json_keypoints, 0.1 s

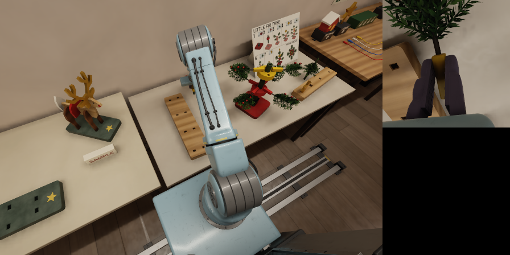R 678 -208 93, 31 -7 -95, -22 -98 1, 13. Base. Camera 3 153 810, 49 -25 -83, -46 -89 0
{"arm": {"points": [640.1, -198.6, 206.8, 681.2, -191.6, 93.1, 674.1, -223.7, 93.2]}, "base": [0.0, 0.0, 0.000]}

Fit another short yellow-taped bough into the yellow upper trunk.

{"arm": {"points": [622.4, -230.0, 248.9, 664.3, -230.3, 136.1, 659.5, -249.7, 136.1]}, "base": [0.0, -0.1, 0.000]}
